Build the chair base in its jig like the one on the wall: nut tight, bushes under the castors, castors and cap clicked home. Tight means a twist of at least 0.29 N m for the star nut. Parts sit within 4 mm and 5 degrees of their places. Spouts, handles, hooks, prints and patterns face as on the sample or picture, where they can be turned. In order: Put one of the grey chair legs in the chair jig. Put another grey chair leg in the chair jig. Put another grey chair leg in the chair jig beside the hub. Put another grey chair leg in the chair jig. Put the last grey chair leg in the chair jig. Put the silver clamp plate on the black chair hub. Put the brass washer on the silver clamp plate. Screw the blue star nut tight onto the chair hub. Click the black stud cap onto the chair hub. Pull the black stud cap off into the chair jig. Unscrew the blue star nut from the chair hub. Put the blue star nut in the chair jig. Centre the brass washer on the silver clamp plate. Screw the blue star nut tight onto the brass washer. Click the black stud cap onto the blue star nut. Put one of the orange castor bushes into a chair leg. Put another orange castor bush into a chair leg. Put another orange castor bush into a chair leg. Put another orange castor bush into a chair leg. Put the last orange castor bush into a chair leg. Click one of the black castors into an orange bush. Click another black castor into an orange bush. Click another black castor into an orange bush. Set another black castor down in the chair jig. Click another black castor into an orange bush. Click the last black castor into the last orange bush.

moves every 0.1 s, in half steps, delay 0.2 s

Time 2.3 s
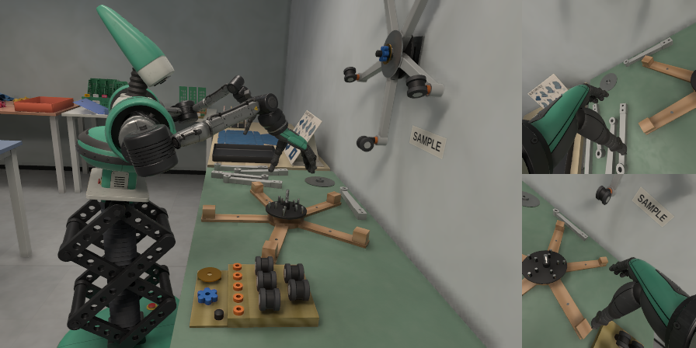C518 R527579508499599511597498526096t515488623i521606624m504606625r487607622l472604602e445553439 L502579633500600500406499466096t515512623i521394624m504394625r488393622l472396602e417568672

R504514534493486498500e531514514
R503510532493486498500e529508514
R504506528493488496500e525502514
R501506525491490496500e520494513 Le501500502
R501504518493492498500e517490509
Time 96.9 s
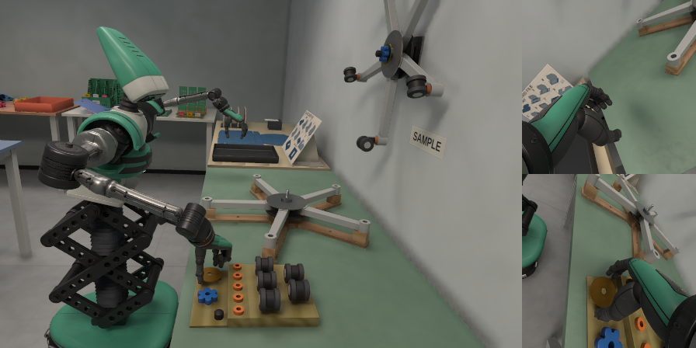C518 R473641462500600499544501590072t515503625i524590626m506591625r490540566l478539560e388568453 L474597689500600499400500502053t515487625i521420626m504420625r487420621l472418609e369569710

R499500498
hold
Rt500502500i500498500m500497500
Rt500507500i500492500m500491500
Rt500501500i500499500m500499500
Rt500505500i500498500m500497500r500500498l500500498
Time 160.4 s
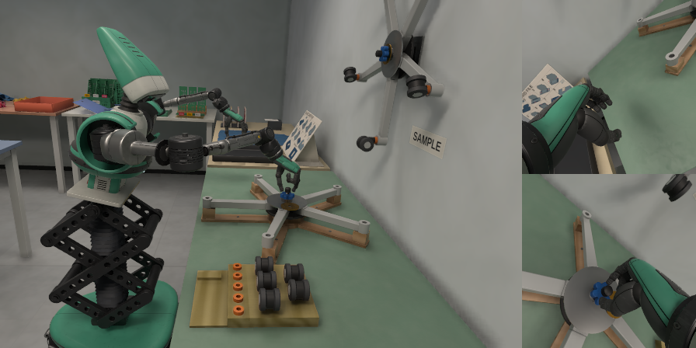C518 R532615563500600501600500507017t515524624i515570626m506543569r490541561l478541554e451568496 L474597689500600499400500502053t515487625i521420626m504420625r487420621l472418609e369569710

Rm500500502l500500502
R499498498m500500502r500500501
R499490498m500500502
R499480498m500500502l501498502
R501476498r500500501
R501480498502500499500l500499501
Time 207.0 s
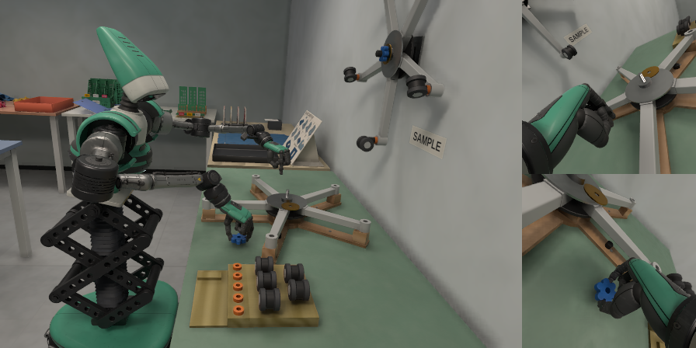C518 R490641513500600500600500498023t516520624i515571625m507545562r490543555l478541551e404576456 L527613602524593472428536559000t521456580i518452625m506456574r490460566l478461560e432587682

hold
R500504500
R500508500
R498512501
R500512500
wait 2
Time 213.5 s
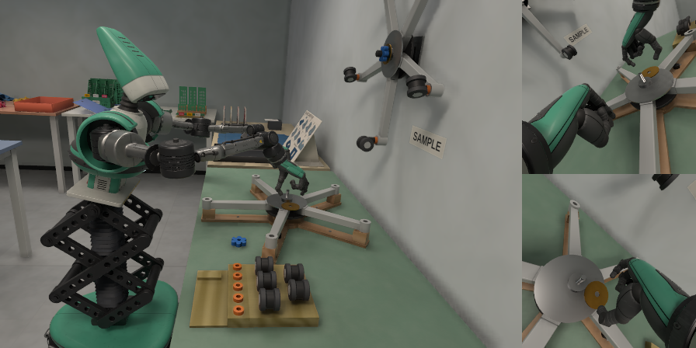C518 R534615548500600501599499513041t515508618i515586619m507543574r490540566l479539560e447570488 L527613602524593472428536559000t521456580i518452625m506456574r490460566l478461560e432587682

R499528498
R499544498500498500500
R502546499
R500542500
R500528500e500504500
R499514498
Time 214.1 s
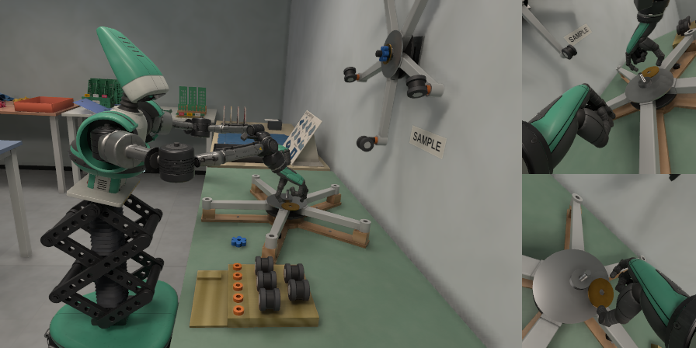C518 R534622548500600501599499514041t515508618i515586619m507543574r490540566l479539560e447573487 L527613602524593472428536559000t521456580i518452625m506456574r490460566l478461560e432587682

hold
hold
hold
R500510500t501504493i500495492
R500512500
R500512500t500505493i500496493
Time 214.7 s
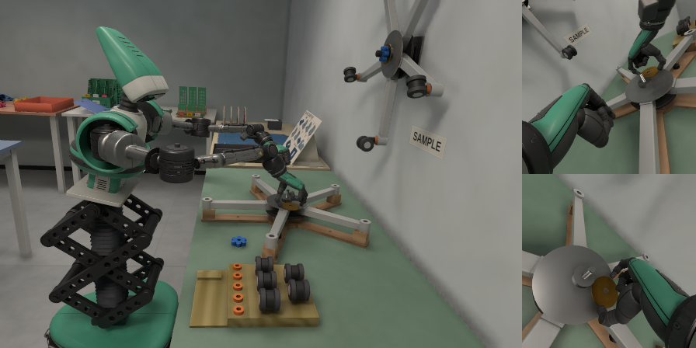C518 R534625548500600501599500514041t515508617i515586619m507543574r490540566l479539560e447574488 L527613602524593472428537559000t521456580i518452625m506456574r490460566l478461560e432587682

R500508500t501505495i501496496
R499506498t500500501i500499500
R499506498t500503501i501495500l500500499
R500508500t500506501i501491500m500500497r500500497l500500497
Rt500510500i501489498
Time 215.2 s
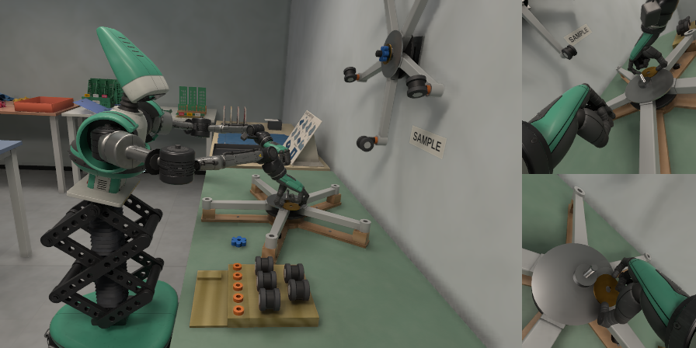C518 R534627548501600501599499514034t516513609i515582610m507543574r490540566l479539560e447575487 L527613602524593472428537559000t521456580i518452625m506456574r490460566l478461560e432587682

R499510498m500500497r500500497l501500497
Rm500500497r500500497l501501498
Rm500500497l501501498
Rm500500497r500500497l500500498
hold
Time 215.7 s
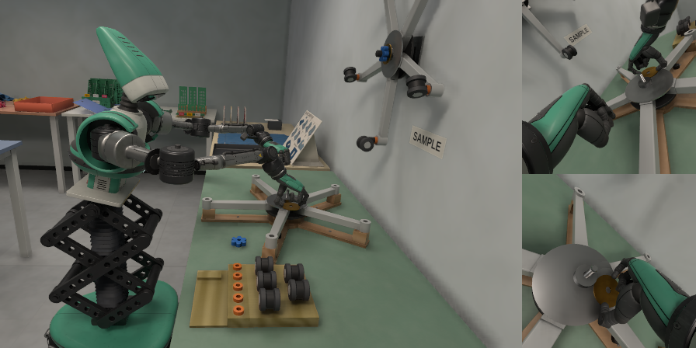C518 R534627548501600501599499514034t515513610i515581610m507543570r490540562l479540556e447575488 L526613602524593472428537559000t521456580i518452625m506456574r490460566l478461560e432587682

Rm500500497r500501497l500500498
hold
hold
R499506498m500501498r500501498l500501498
R499502498
R499498498
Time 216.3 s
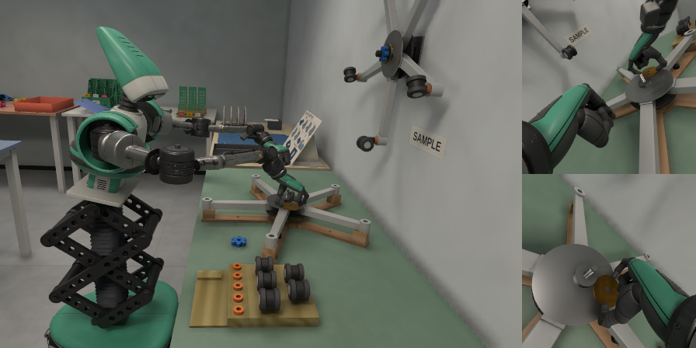C518 R534627548501600501599499514034t515513610i515581610m507543565r490541558l479540553e447575488 L526613602524593472428537559000t521456580i518452625m506456574r490460566l478461560e432587682

R499492498m500501499r499501499
R499488498
R500484500
R498484501
R498486501
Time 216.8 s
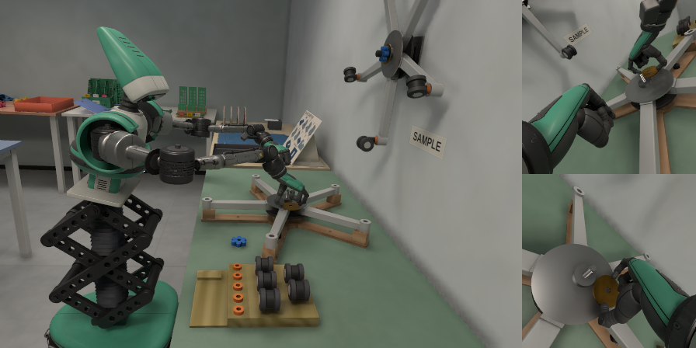C518 R534627548500600501599500514035t515513611i515580610m507545563r490542556l478541551e447574487 L527613602524593472428536559000t521456580i518452625m506456574r490460566l478461560e432587682

Rt501506494i501495496r500501500l500501500
Rt500493497i500497499m500498511r500498510l501498509
R500500500t500494498i500496501
Rt501500500i500497502
Rt501504499i501496500
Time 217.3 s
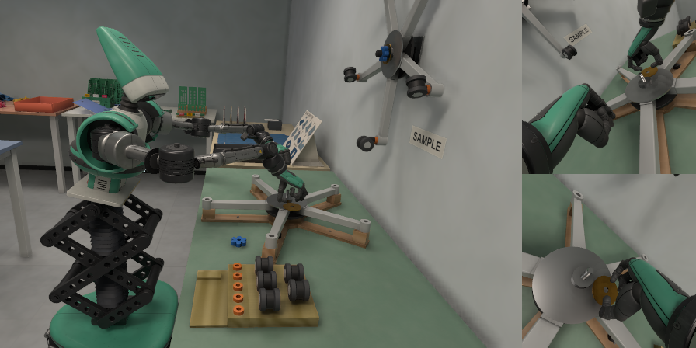C518 R534624548501600501599499514017t516523607i517568606m507544565r490542558l478541553e446573487 L527613602524593472428536559000t521456580i518452625m506456574r490460566l478461560e432587682

Rt501504500i501495500
Rt501505500i501495500
Ri500495500
Rt500505500i500495500
Rt500504500i500495500
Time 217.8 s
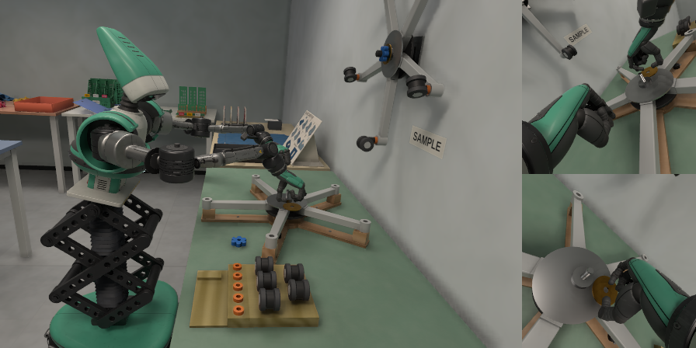C518 R534624548501600501599499514014t517524607i518562608m507543574r490540566l479539560e446573487 L527613602524593472428536559000t521456580i518452625m506456574r490460566l478461560e432587682

Rt500504500i501495500
Rt500505500i501495500
Rt500505500i501495500
Rt500505500
Rt500504499
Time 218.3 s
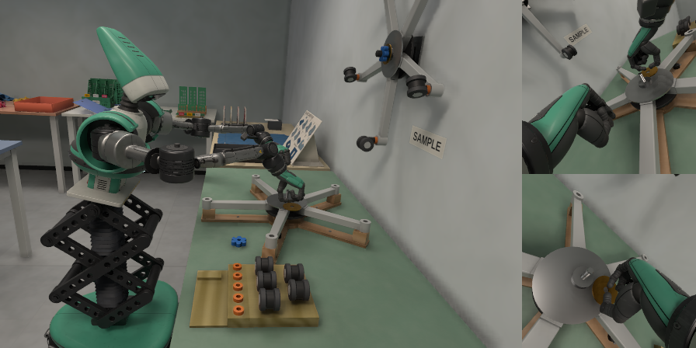C518 R534624548501600501599499514003t517531607i519555608m507543574r490540566l479539560e446574487 L527613602524593472428536559000t521456580i518452625m506456574r490460566l478461560e432587682

R500496500500502500500t500504499
R501488498500506500500t500504500
R505480496500508500500t500504500
R505480496500510500500t500505500
R503484497500508500500t500501499i500498499
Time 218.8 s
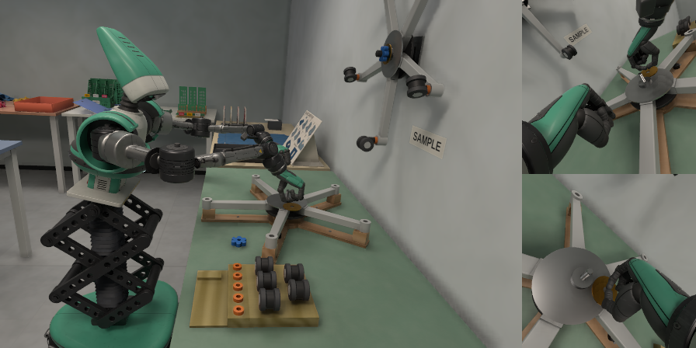C518 R534623548501600501599499513000t517537606i520551608m507543574r490540566l479539560e447573487 L527613602524593472428536559000t521456580i518452625m506456574r490460566l478461560e432587682

Rt500502498i500497498m500500499r500500499l500500498
R500496500m500500497r500500497l500500497
hold
Rt501502499m500500497r500500497l500500498
Rt502503499i500499500
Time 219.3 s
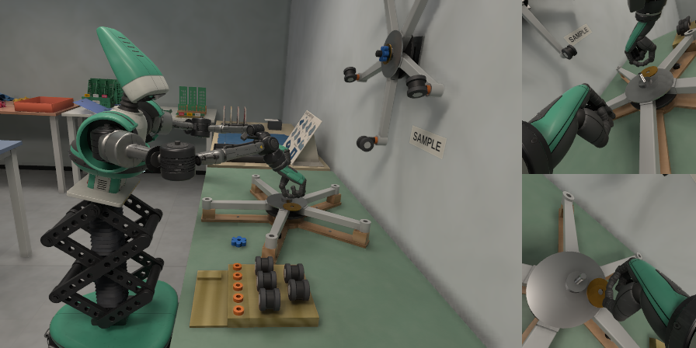C518 R535620547501600501600499507000t517540606i519551608m507543572r490540564l479539558e447572488 L527613602524593472428536559000t521456580i518452625m506456574r490460566l478461560e432587682

Rt514508501i498511507m499499508r500500501
Rt534522497i496546513m498513539r500500523l501498507
Rt542536487i501575499m495560554r497529554l497509535
Rt531544475i507571484m497604524r491582547l486546547
Rt507544469i510545477m500589495r493601510l479580521
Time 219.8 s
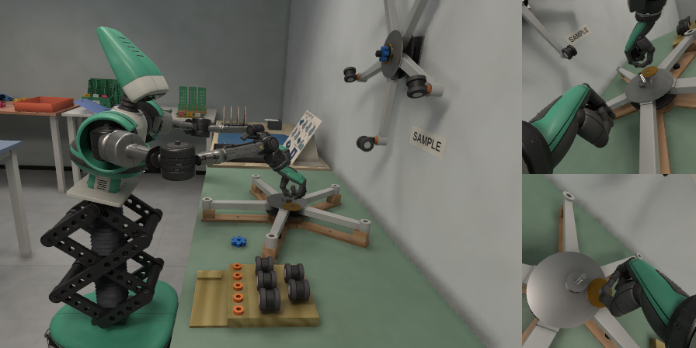C518 R535620547501600501600499507000t533547608i517567618m506542585r490539568l479538558e447572488 L527613602524593472428536559000t521456580i518452625m506456574r490460566l478461560e432587682

Rt495530477i508518486r496572481
Rt491515488i503501499m502512490r501520489l493528490
Rt496499502i497485513m500494505r501499501l499507495
Rt496482512i491455527m499452518r502468516l501490506
Rt488467514i492427523m500409498r504423504l509455509
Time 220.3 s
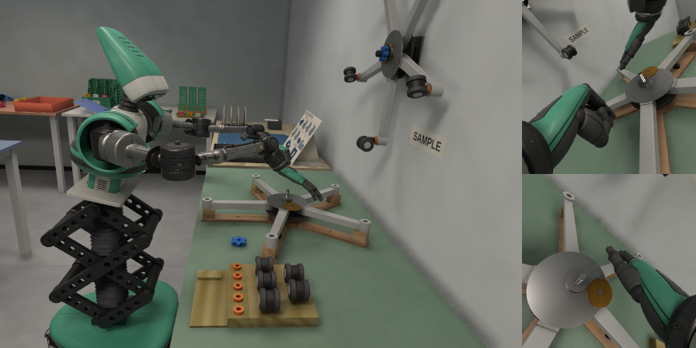C518 R535620547501600501600499507026t560603573i526640600m504647608r482639603l459614593e447572488 L527613602524593472428536559000t521456580i518452625m506456574r490460566l478461560e432587682

Rt475457506i496428510m502412459r506413470l517428485
Rt470460496i500451498r505441448l515441461
Rt478473496i500480497r503480459l513474463
Rt487486497
Rt494496498m500500495r500500495l501499494
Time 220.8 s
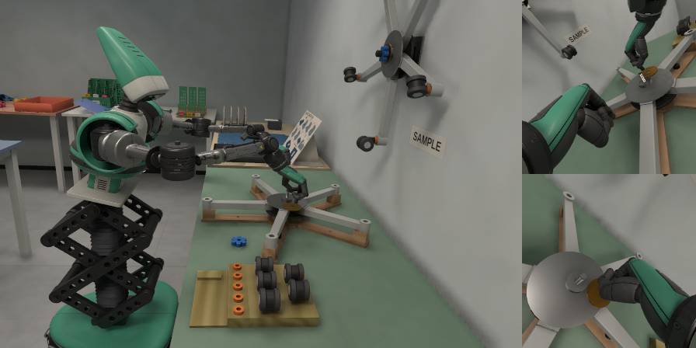C518 R535620547501600501600499507000t534559586i517555626m506545584r489543584l474542581e447572488 L527613602524593472428536559000t521456580i518452625m506456574r490460566l478461560e432587682

R500500500t497498498i500497499l500500496
R500506500r500500499l500501496
R498512501t500500498l500501498
R498516501i500501500
R498516501
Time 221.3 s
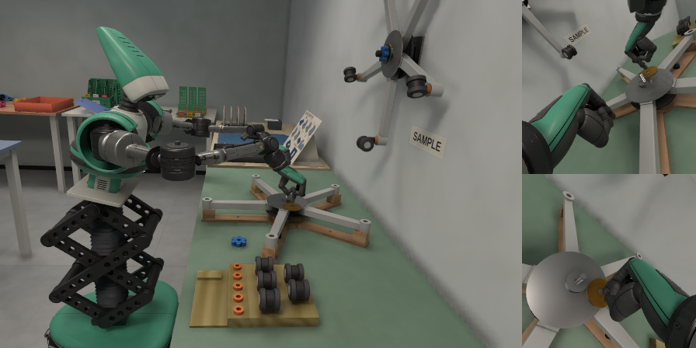C518 R535620547501600501600499507000t521544582i517548624m506544574r490540566l478538561e447572488 L527613602524593472428536559000t521456580i518452625m506456574r490460566l478461560e432587682

R498516499
R498512501i500502501
R498506501i500502501
R498502501
Ri499502501
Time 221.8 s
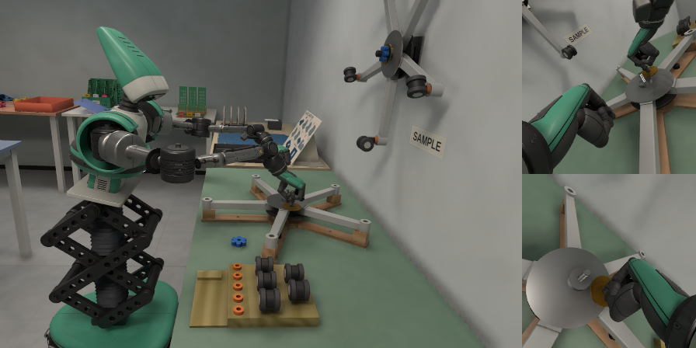C518 R535624547501600501600499507000t521544581i518546624m506544574r490540566l478539560e447574488 L527613602524593472428536559000t521456580i518452625m506456574r490460566l478461560e432587682

hold
Ri499502501
hold
Ri499503501
R498504499501502502500
R496504499501504502500i499502501
R491504498500506500500
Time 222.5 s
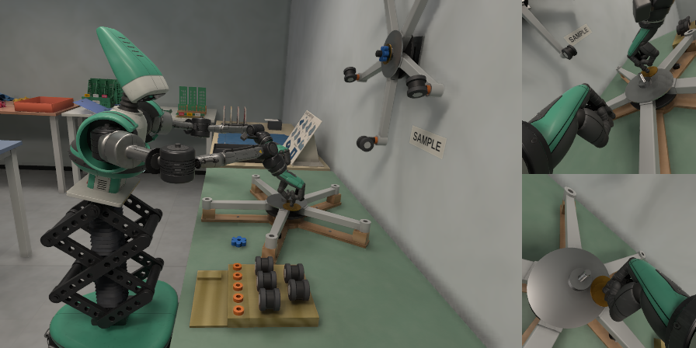C518 R535624547501600501600499507000t521544580i517547624m506544574r490540566l478539560e447574488 L527613602524593472428536559000t521456580i518452625m506456574r490460566l478461560e432587682

R487504500500508500500
R484504501498508501500
R484504501499510502500i499500500
R485504498501510502500i500499500
R485504498501508502500
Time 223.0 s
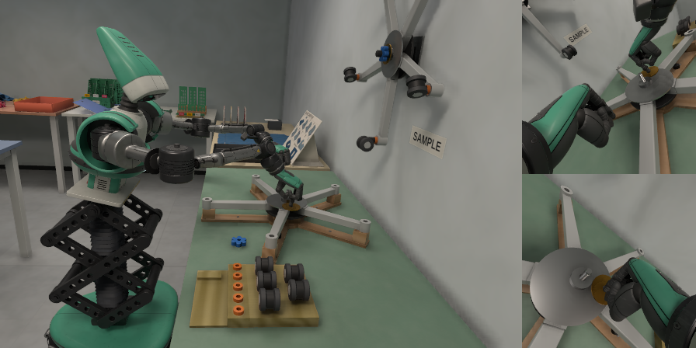C518 R533624548501600501600499502000t521544580i517551625m506544574r490540566l478539560e446574487 L527613602524593472428536559000t521456580i518452625m506456574r490460566l478461560e432587682

R485504498500508500500i500497499
R487504498498508501500
R488504495498508501500
R491504490499508502500i500497499
R492504486501508502500
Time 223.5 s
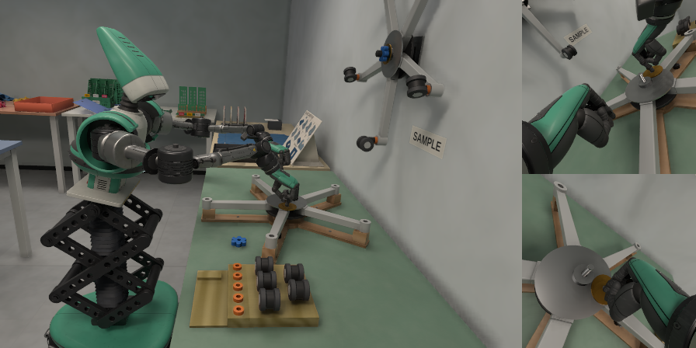C518 R530624547501600501600499494000t521544580i517550625m506544574r490540566l478539560e446574486 L527613602524593472428536559000t521456580i518452625m506456574r490460566l478461560e432587682

R493504483501508502500i500497499
R495502483500508500500
R495502483500508500500e496494493
R495502483500508500500
R495502483498506501500i500501500
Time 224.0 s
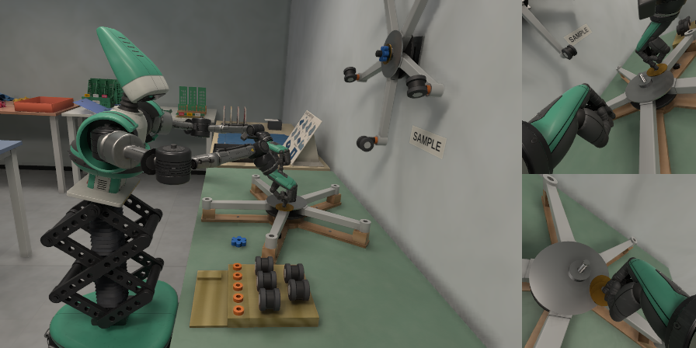C518 R528624545501600501599499487000t521544580i517546624m506544574r490540566l478539560e445574484 L527613602524593472428536559000t521456580i518452625m506456574r490460566l478461560e432587682

R497504482498506501500i500502501
R497502482500506500500
R494500481500506500500
R494500481500506500500
R494500481500506500500
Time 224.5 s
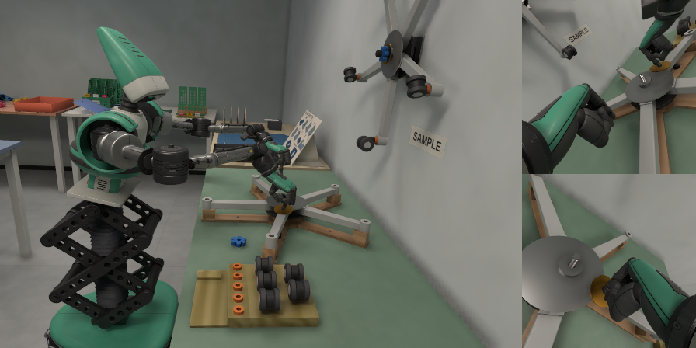C518 R527625540501600501598499481000t521544580i518547624m506544574r490540566l478539560e443573482 L527613602524593472428536559000t521456580i518452625m506456574r490460566l478461560e432587682

R496502480
R497502482500504500500
R495502485500504500500
R496502487500504500500i499501500
R497502488
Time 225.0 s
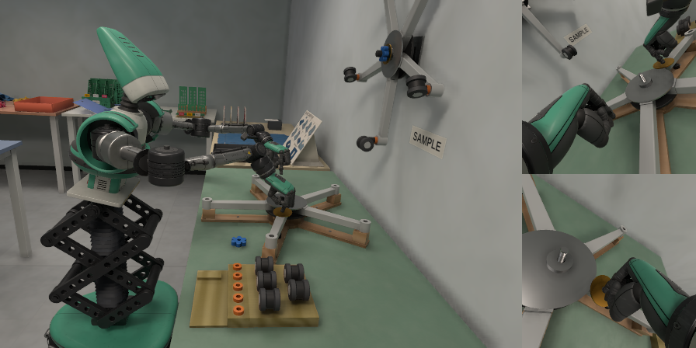C518 R526625535501600501597499477000t521544580i518547624m506544574r490540566l478539560e441574480 L527613602524593472428536559000t521456580i518452625m506456574r490460566l478461560e432587682

R497500490i499500500
R498500494i500502501
Ri500501500
hold
Ri500499500
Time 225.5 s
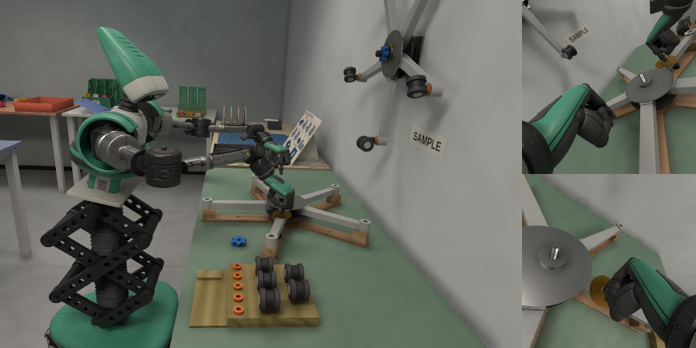C518 R525625533501600501597499476000t521544580i517548624m506544574r490540566l478539560e440574478 L527613602524593472428536559000t521456580i518452625m506456574r490460566l478461560e432587682

Ri499500500
Ri499503501
R500498500i500501500
R501486502i500502501
R501476504500498500500i499502501
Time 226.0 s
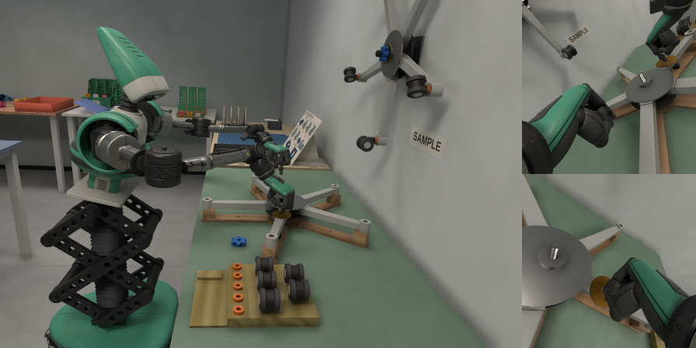C518 R525625533501600501597499475000t521544580i517548624m506544574r490540566l478539560e440574478 L527613602524593472428536559000t521456580i518452625m506456574r490460566l478461560e432587682

R502472506i500498500
R501478504500498500500i500498499
R501488502
hold
hold
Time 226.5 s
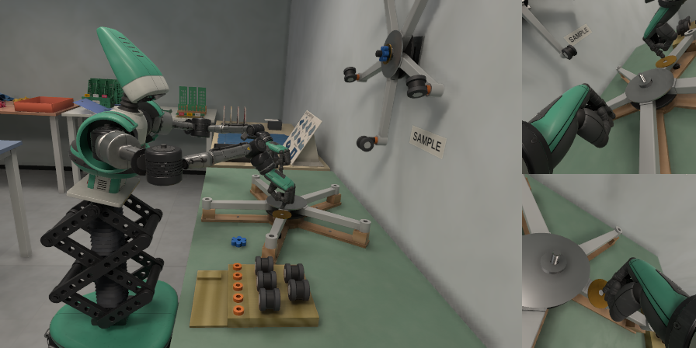C518 R525621534501600501597499477000t521544580i517548624m506544574r490540566l478539560e440572479 L527613602524593472428536559000t521456580i518452625m506456574r490460566l478461560e432587682

hold
Rt499500511i499510503m500500507
Rt497488533i500531505m499507527
Rt495462542i502546502m499533545
Rt495450530i505540498m500555541l501500500
Rt497459511i505523497m501548522
Rt499478499i505513497m502531505
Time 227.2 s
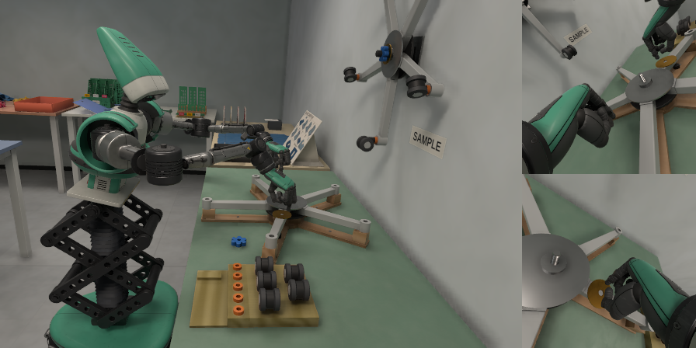C518 R525620534501600501597499477003t519539604i516569629m505546594r490540566l478539560e440572479 L527613602524593472428536559000t521456580i518452625m506456574r490460566l478461560e432587682

Rt500490497i503509497m501514499
hold
Rt500498499
hold
hold
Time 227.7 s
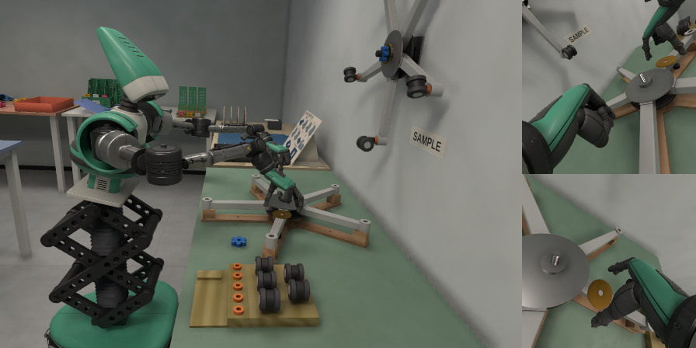C518 R525620534501600501597499477096t515489623i523602625m506606625r490540566l479539560e440572479 L527613602524593472428536559000t521456580i518452625m506456574r490460566l478461560e432587682

R500502500t500508502i501501500m500497501
R500504500t500511502i501495500m500491501
R500508500i500491500m500488500
R498510501t499505500i500491499m500489499
R498512501t499504499i500498499m500496499
R498512501t500504500i500498500m500496500e500496500
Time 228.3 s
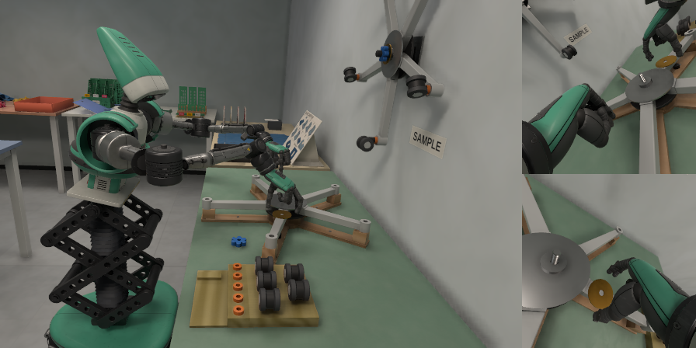C518 R525622534501600501597499477081t516498625i524594626m506596625r490540566l479539560e440573479 L527613602524593472428536559000t521456580i518452625m506456574r490460566l478461560e432587682

R499512498501498502500i500498500
R500510500t500507501i500494500m500494500r500500499l500500499
R500512500t500503500i500499500m500499500r500501500l501500500
R500512500t500499500i500501500r500500501
R499510498r500500501
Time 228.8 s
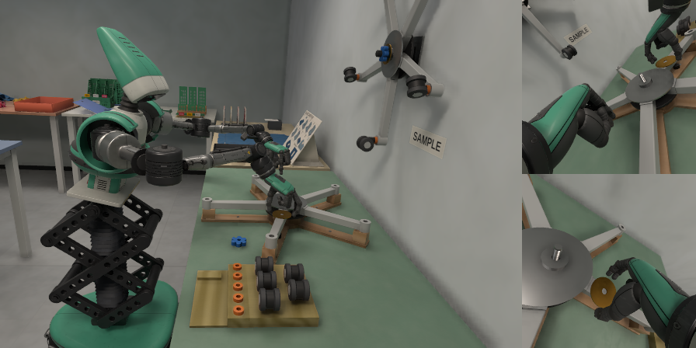C518 R525625534500600501597500478068t515505625i524588625m506589625r490540565l478539559e440573479 L527613602524593472428536559000t521456580i518452625m506456574r490460566l478461560e432587682

R498506499t500498500
R498502501
hold
hold
hold
hold
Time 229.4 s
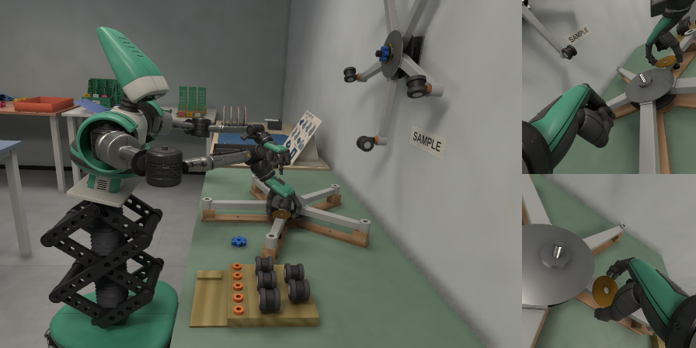C518 R525627533500600501597500478072t515503625i524590625m506590625r490540566l479539560e440574479 L527613602524593472428536559000t521456580i518452625m506456574r490460566l478461560e432587682

Rt500503500i500495500m500495500
hold
R501500502t500503500i500495500m500495500
Rt500503500i500496500m500496500
Rt500503500
Rt500503500m501500500
Rt500501500m500499500
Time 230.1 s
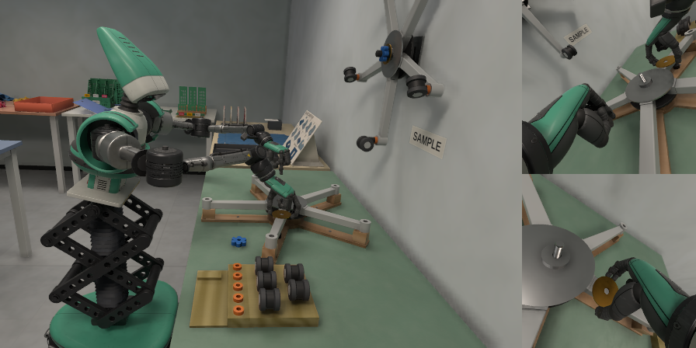C518 R525627534500600501597500478061t515507625i524583625m506584625r490540566l479539560e440574479 L527613602524593472428536559000t521456580i518452625m506456574r490460566l478461560e432587682

Rt500506500i500497500m500496500r500500497l500500498
Rl500500497
Rt500507500i500496500m500495500r500500497
Rr500500497l501500497
Rm500496499r500500497
Rr500500497l501501498
hold
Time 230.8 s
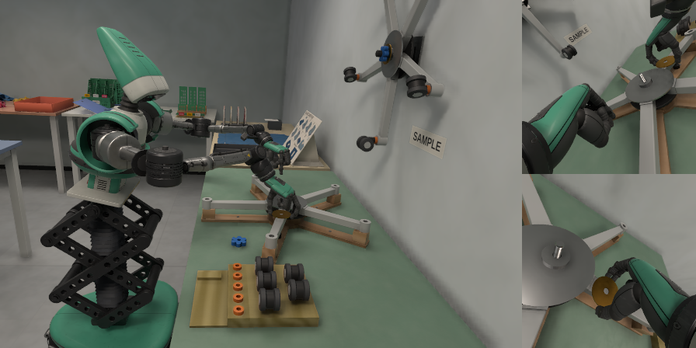C518 R525627534500600501597500478059t515508625i524581625m506583626r490540562l479539556e440574479 L527613602524593472428536559000t521456580i518452625m506456574r490460566l478461560e432587682

Rt501507500r500501498l500501498
hold
R500496500
R500492500r499501499l500501499
R500488500
R498486501
R498490499
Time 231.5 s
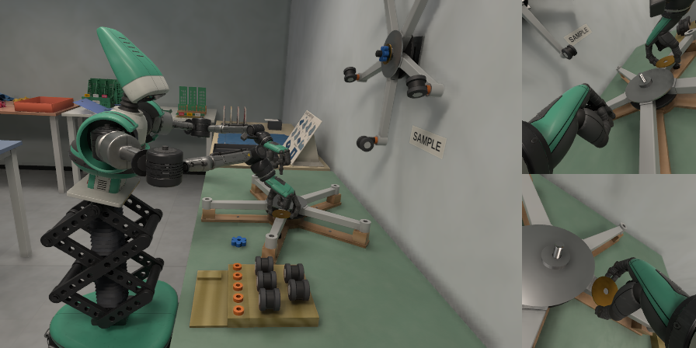C518 R525626534500600501597500478059t516508625i524581626m506582625r490541559l479541553e440574479 L527613602524593472428536559000t521456580i518452625m506456574r490460566l478461560e432587682

hold
R500498500
hold
R500498500
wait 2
R499484502
R500468508498498501500
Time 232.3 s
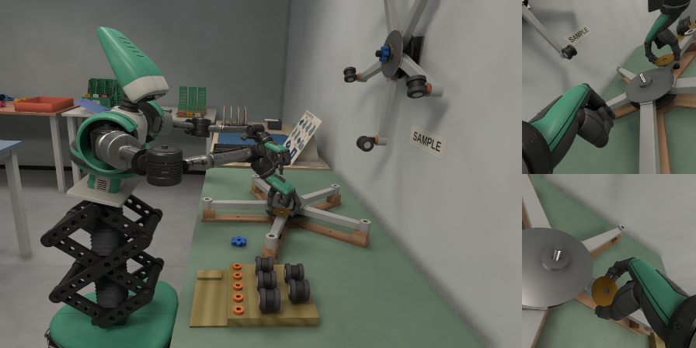C518 R525625534500600501597500478059t516508625i524581626m506582625r490541558l478541552e440573479 L527613602524593472428536559000t521456580i518452625m506456574r490460566l478461560e432587682

R508452535500492500500
R515448564500484500500
R520456588500478500500e536480552
R520470598500476500500e539484562
R519480592500478500500e534490561
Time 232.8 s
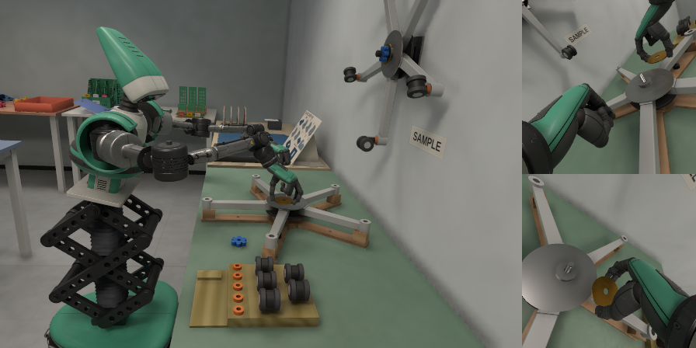C518 R527615542500600501599500485059t516508625i524581626m506582625r490541558l478541552e443571482 L527613602524593472428536559000t521456580i518452625m506456574r490460566l478461560e432587682

R515490579500482500500t499507500r500501499e525498551
R511498553502488499500e516500535
R507504529502492499500
R503504512
R499500504
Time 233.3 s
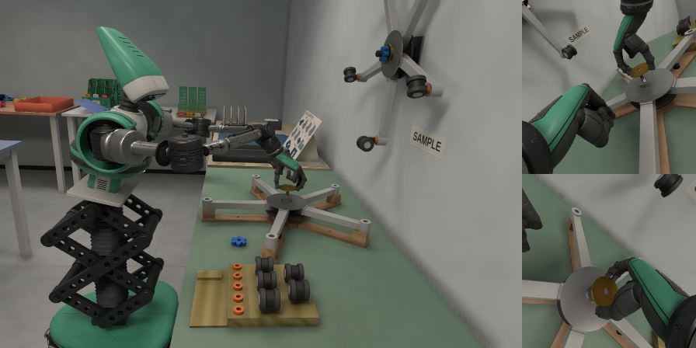C518 R532612561499600501600501500059t515508625i524581626m506582625r490542558l479541552e451568496 L527613602524593472428536559000t521456580i518452625m506456574r490460566l478461560e432587682

hold
hold
hold
R498502499
R498506499
R498508499
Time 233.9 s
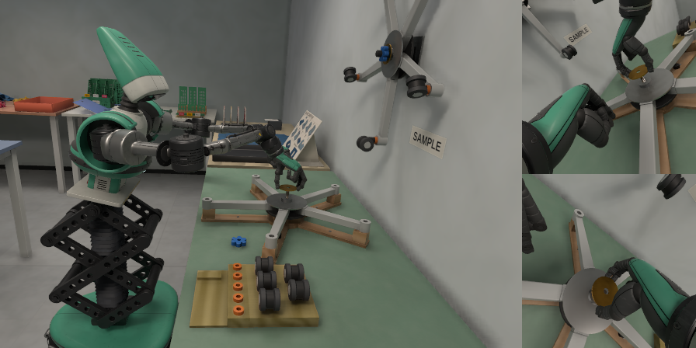C518 R532613563499600501600501502059t515508625i524581626m506582625r490542557l479541552e452569497 L527613602524593472428536559000t521456580i518452625m506456574r490460566l478461560e432587682

R498508501
Rt501507500i499497500
hold
hold
R500506500
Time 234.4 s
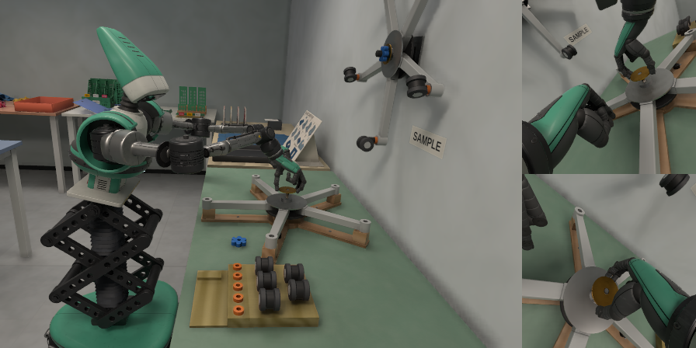C518 R532615562499600501600501502059t515508625i524581626m506583625r490542557l479541552e452570497 L527613602524593472428536559000t521456580i518452625m506456574r490460566l478461560e432587682

R500516500
R498526501
R498528501
R498524501
R500518500
